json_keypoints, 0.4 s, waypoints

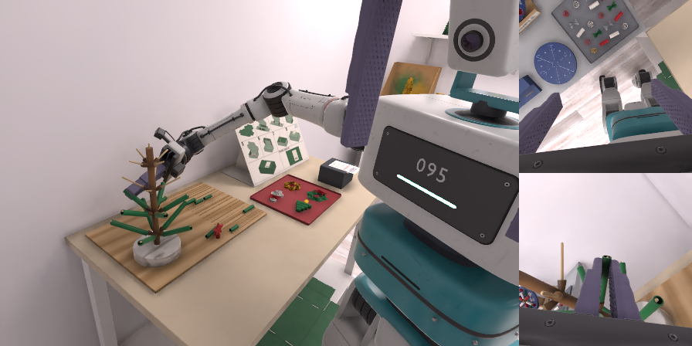R 523 -494 174, 76 62 -22, 18 -52 -84, 11. L 353 121 502, 0 0 -100, 0 -100 0, 128. Base. Camera 544 249 581, -41 -80 -43, -91 42 8
{"right": {"points": [432.3, -567.4, 200.4, 520.4, -485.5, 186.9, 525.9, -501.6, 160.8]}, "left": {"points": [352.6, 121.4, 622.2, 352.6, 47.4, 502.2, 352.6, 195.4, 502.2]}, "base": [0.0, 0.0, 0.000]}

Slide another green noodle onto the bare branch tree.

{"right": {"points": [432.7, -567.8, 200.3, 519.7, -483.0, 191.3, 527.1, -504.8, 156.0]}, "left": {"points": [352.5, 121.5, 622.3, 352.4, 47.5, 502.3, 352.5, 195.5, 502.3]}}
